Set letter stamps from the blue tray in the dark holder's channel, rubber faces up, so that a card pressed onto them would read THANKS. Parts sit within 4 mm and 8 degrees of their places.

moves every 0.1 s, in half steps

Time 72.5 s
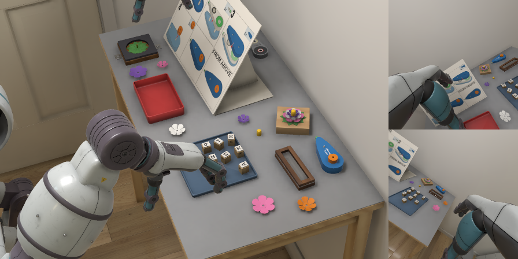C544 R476748463500600500592500538119t521486652i530630654m506630655e380771412 L462732605500600500407500462119t521514652i530370654m506370654e383700695

hold
Ri499500500m500498500
Ri497500500m500476498
Ri494500500m501446482
Ri493500499m502433454
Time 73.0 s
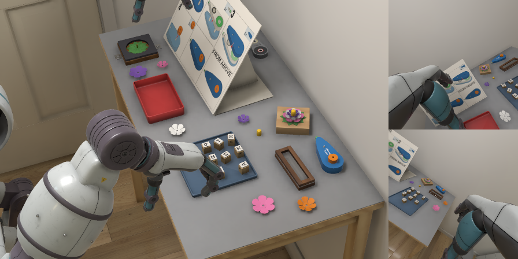C544 R476748463500600500592500538102t521486652i525629653m506589645e380771412 L462732605500600500407500462119t521514652i530370654m506370654e383700695

Rm502452448
Rm502479463
hold
Rm501498492
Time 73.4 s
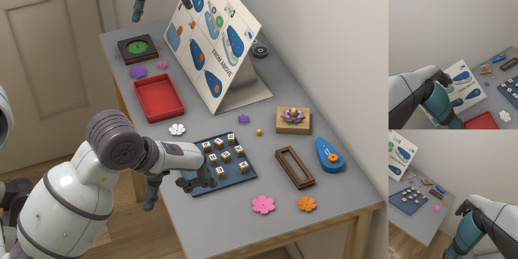C544 R476748463500600500592500538083t521486652i522625654m508555598e380771412 L462733605500600500407500462119t521514652i530370654m506370654e383700695

Ri499499500m500500494
R502506510500496500500t500503501i499496500
R506512526500492500500t500507501i500493500
R515526550500484500500t500510501i500493499
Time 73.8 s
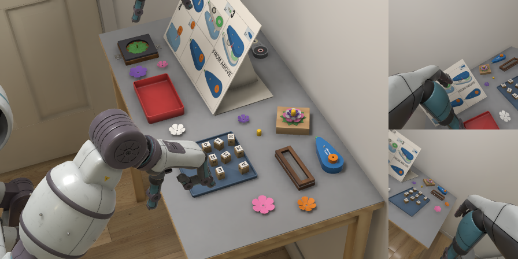C544 R477750467500600500591500542074t522491653i521617656m508555593e381771412 L462732605500600500407500462119t521514652i530370654m506370654e383700695

R523538574500474500500t500511501i500493499
R529550594500468500500t500510500i500493499
R531554606500464500500t500510500i500492500
R531558612502462500500t500511500i500490500
